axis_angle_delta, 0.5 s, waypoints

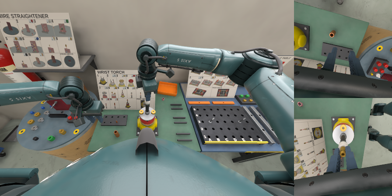R 415 -2 303, 1 0 -100, -98 -22 -1, 14. L 341 242 218, 0 0 -100, -1 100 0, 30. Base. Head 0 49. Camera 107 0 644, 66 0 -75, 0 -100 0

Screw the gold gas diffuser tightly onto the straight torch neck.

right position: 0.0 0.0 0.0; rotation: 0.04 0.00 -1.00 5.4; gripper: 2.4
left position: 0.0 0.0 0.0
head: -0.1 -0.1
